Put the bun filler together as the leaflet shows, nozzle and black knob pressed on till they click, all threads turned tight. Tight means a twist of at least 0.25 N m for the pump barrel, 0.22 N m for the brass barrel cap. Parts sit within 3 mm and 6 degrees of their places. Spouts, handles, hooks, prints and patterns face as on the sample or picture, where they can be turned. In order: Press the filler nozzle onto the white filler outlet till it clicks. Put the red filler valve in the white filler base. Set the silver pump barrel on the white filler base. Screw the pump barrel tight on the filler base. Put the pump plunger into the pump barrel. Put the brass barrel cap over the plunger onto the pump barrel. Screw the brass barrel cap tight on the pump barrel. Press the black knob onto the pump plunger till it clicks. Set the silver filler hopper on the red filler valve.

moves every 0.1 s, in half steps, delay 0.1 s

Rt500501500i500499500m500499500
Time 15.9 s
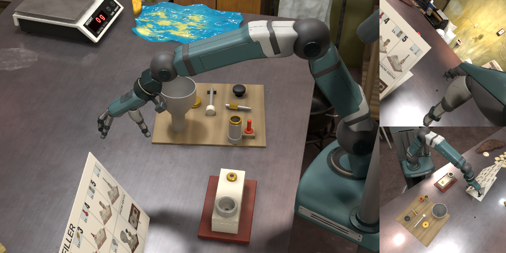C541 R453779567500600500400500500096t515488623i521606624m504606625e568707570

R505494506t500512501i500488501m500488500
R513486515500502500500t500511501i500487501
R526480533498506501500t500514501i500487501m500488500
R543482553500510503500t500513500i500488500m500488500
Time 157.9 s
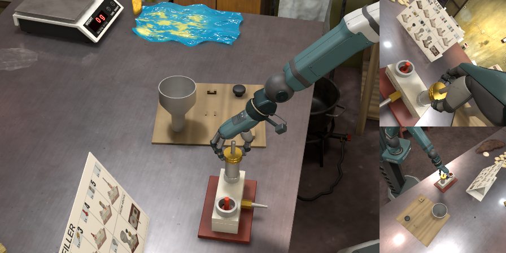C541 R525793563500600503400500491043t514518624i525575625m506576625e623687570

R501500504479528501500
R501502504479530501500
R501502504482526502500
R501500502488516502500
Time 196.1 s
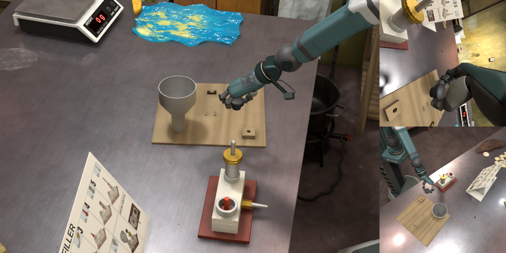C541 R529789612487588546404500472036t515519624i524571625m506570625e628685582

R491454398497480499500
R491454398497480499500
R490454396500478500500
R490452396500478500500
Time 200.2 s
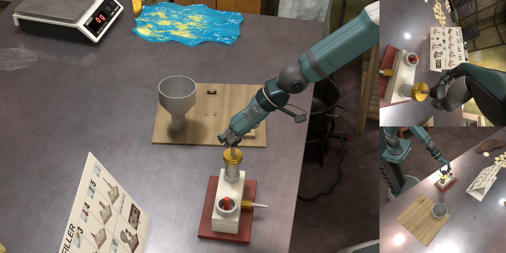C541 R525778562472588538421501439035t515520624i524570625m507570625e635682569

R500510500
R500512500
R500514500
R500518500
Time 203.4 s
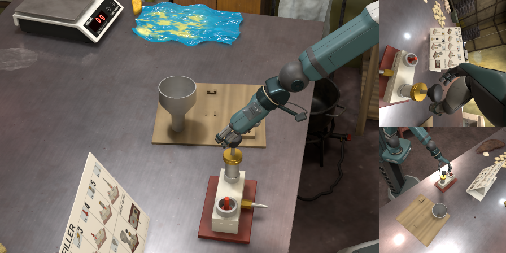C541 R525774562472588538421501439059t515510624i524584626m506584625e636682570

R501458502
R501470502
R500486500
hold
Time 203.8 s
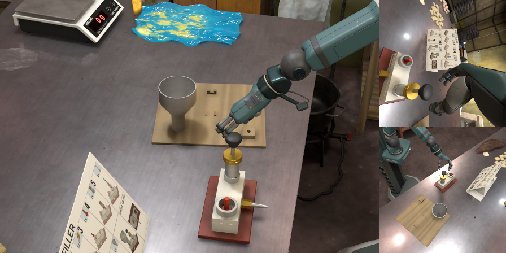C541 R525768562472588538421501439059t515510624i524584626m506584625e639681570

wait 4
R498500501
hold
hold
hold
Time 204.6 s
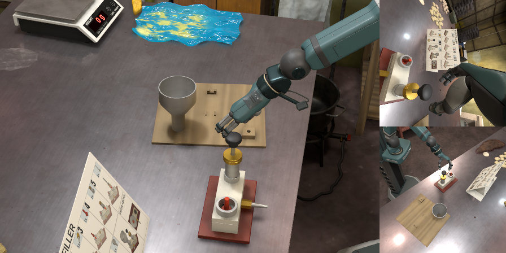C541 R525768562472588538421501439059t515510624i524584626m506584625e639681570

Rt500499501i500502500
Rt500488500i500515497m500508499
Rt500471495i499531491m499523495
Rt498463488i497537486m499534491
Rt499467484i497532484m498538484
Rt500479486
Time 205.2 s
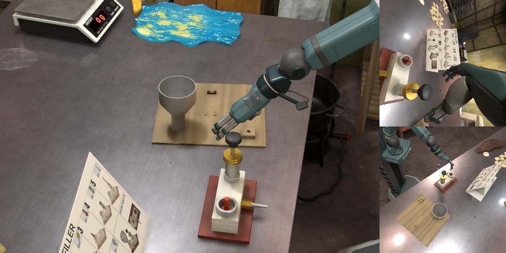C541 R525768562472588538421501439096t514479619i522617616m505610620e639681570

Rt502491492m499514491
Rt501496496
hold
R496502508t500503503i500499501m500499501
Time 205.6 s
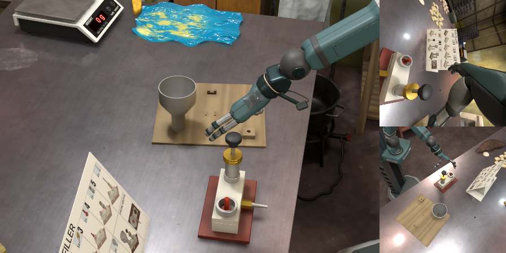C541 R525768562472588538421501439096t515465608i521629607m504630608e639681570

R488506521500504500500t500508505i500495503m500497501
R476510542500510500500t500503502i500495504m500495504
R464514563498514501500t500504502i500496502m500498501
R455518579498518501500t501513507i500491505m500495502
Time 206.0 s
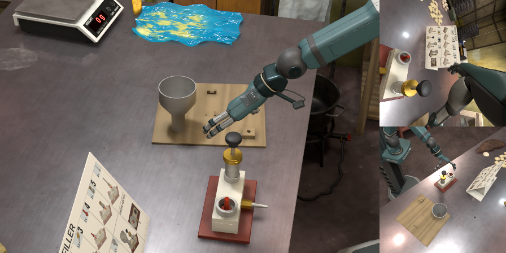C541 R521769568474588539418501443096t515469611i521625610m504627611e635682571

R450520589497520499500t500501501i500501500m500501500
R449520593499520498500t500507504i500494503m500496502
R447520594500518500500t500492496i500504499m500500502
R449520593500518500500t500502501i500498502m500499501
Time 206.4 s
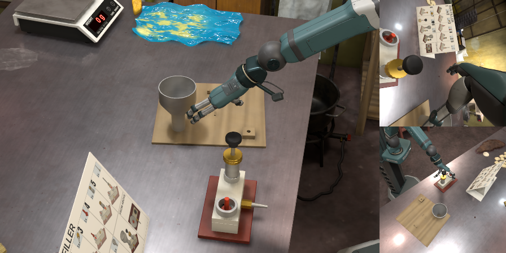C541 R512773584480589540411501454096t515474614i521622612m504626611e626686574

R450522595498518501500t500512506i500492504m500496502
R450522595498516501500t500496498i500502499m500501500
R450520595498516501500m500501500
R447520594498516501500
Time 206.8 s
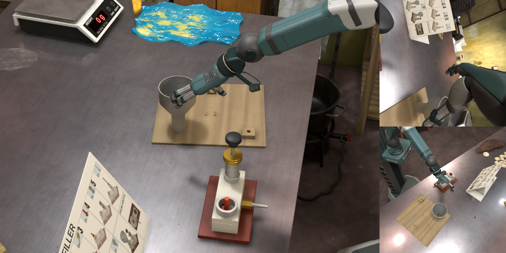C541 R501778604486590541406501466096t515480618i521617615m504622613e614693581

R447520594500514500500
R450520591501512502500
R456518582499512503500
R464514567498510501500
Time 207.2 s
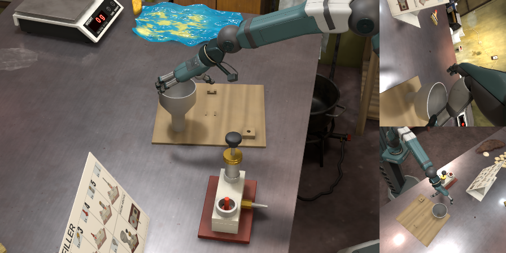C541 R490782623491590542403501476096t515469612i521624612m504625613e603704589

R476510546500506500500
R486506528501504502500
hold
hold
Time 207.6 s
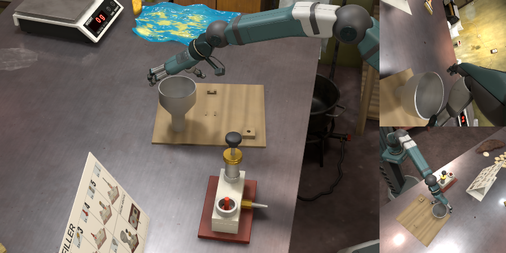C541 R485785634493591541402501482096t515469612i521625612m504625613e597712594

hold
hold
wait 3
R500510500t500502501i500498501
R502522499t500508505i500494503m500497501
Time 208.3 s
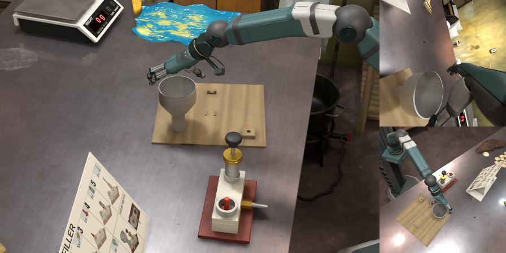C541 R485784634493591541402500482096t515469612i521625612m504625613e597712594

R501532497502498499500t500503502i500497501m500499500
R499532498t500509505i500494503m500497501
R500530500t501515507i500490504m500495502
R500524500t501518507i500489505m500494502
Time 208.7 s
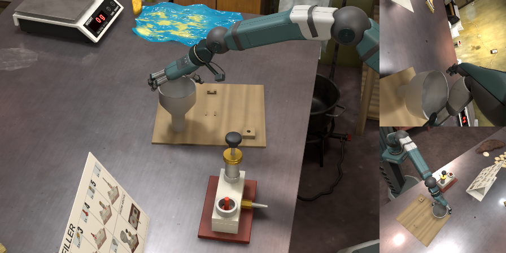C541 R485791634492590542402501481096t515476616i521619615m504622614e596714594

Rt500492495i500506497m500503499
Rt500485492i500510496m500504500
Rt500484491i500510496
R500500500t500494497i500503499
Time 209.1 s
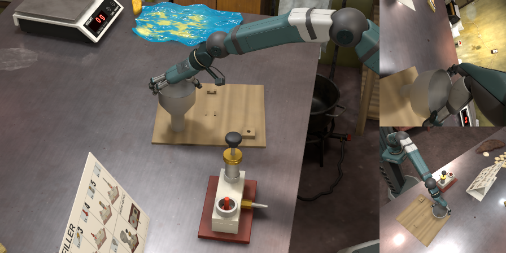C541 R485793634493590542402501481096t515475615i521620614m504622614e595714594

Rt500499500
R500500500t500502502
hold
Rt500505503i500494504m500495504
hold
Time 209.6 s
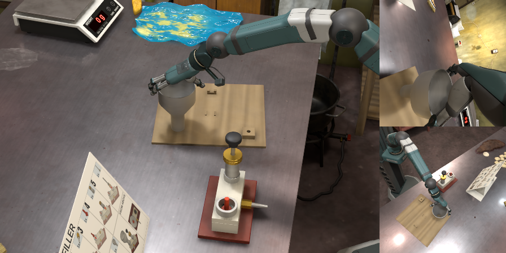C541 R485793634492590542402501481096t515471613i521623613m504623615e595714594

Rt500504502i500494504m500494504
Ri500495503m500494503
Rt500502501i500496503m500494503
Rt500502501i500496503m500495503
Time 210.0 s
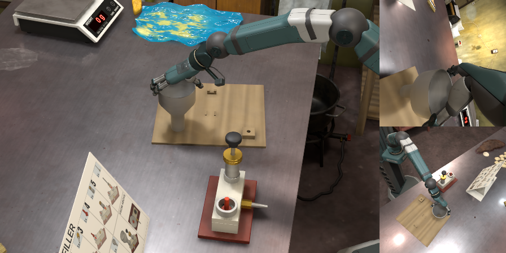C541 R485793634492590542402501481096t515475616i521615618m504615620e595714594

Rt500503502i500496503m500496503
Rt500504503i501500500m500496503
Rt500504503m500495503
Rt500504502i500501499m500495502
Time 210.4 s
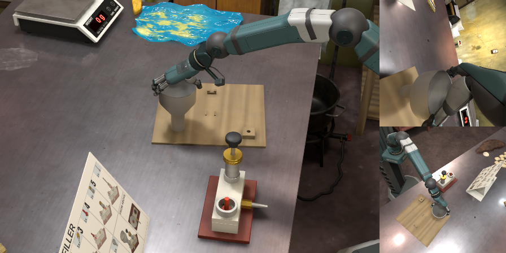C541 R485793634492590542402501481096t515480619i521614620m504610624e595714594

Rt500507503m500499500
Rt500505501i500497501m500498500
Rt500510503i500493503m500495501
Rt500514504i500490504m500491502
Rt500515504i499490504m500490502
Rm500491501
hold
